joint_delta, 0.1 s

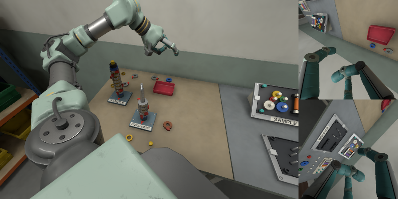R joints 119 80 -96 111 134 -77 9, 482 -338 312, 51 50 -70, 50 50 71, 50, tips 0 28 102, 31 17 147, -31 18 147. L joints 81 80 -56 110 120 -82 26, 510 382 292, 61 -35 -71, -62 34 -71, 60, tips 0 -28 102, 38 -21 147, -37 -21 147. Torso joints 313. Base. Head 46 47. Camera 79 57 548, 47 50 -73, 72 -69 0

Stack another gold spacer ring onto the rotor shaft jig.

R500500500500500500500501t500500499i500500500m499501500 L445539496430510558372501t500500500i500500500m500500500 B500500500 E499500
